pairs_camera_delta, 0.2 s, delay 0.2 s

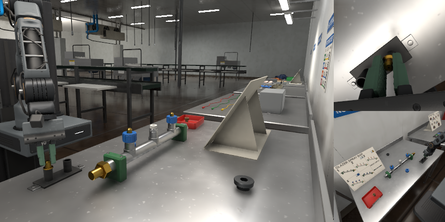R -316 130 620, 17 98 -10, -84 9 -53, 14. Camera 1178, 2 -98 -20

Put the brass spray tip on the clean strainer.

position x=+11 y=-62 z=-5 rotation rx=+0.0 ry=-3.7 rz=-0.8 grip=-13
